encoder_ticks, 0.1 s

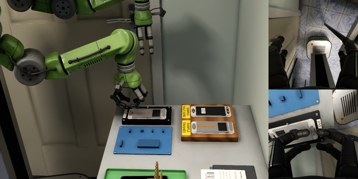R joints -7 -21 48 76 136 129 -15, 438 -148 51, 1 3 -100, -91 41 0, 13, tips 18 -14 131, 18 15 131, -18 14 131, -18 -14 131. L joints -10 -4 68 46 124 143 -136, 528 115 168, 0 0 -100, 0 -100 0, 126, tips 18 74 147, 18 -74 147, -18 -74 147, -18 74 147. Torso joints 790. Camera 406 -1282 780, 4 86 -51, 99 -9 -8
1973,1815,2595,2913,3591,3513,1878,13,18,-14,131,18,15,131,-18,14,131,-18,-14,131,1929,2003,2824,2573,3457,3674,505,126,18,74,147,18,-74,147,-18,-74,147,-18,74,147,790

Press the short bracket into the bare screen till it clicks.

1963,1816,2602,2907,3560,3532,1900,13,18,-14,131,18,15,131,-18,13,130,-18,-13,130,1929,2003,2824,2573,3457,3674,504,126,18,74,147,18,-74,147,-18,-74,147,-18,74,147,790
